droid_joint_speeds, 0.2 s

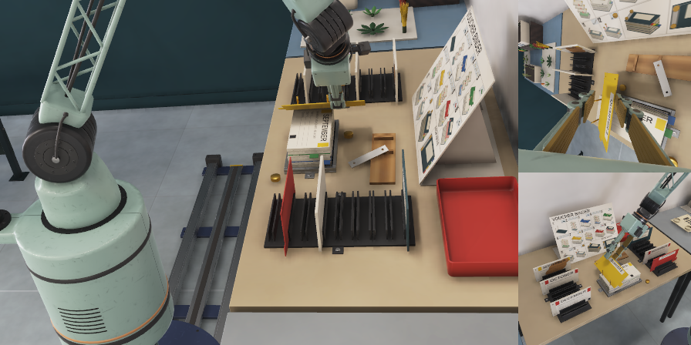R joints 76 27 126 70 39 -47, 383 -569 153, 62 0 -79, -79 0 -62, 51. Torso joints 12. Camera -1107 -678 942, 81 19 -56, 13 -98 -13

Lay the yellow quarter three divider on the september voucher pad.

[-0.26, 0.00, -0.11, -0.59, -0.39, 0.74, 0.49, 0.000]
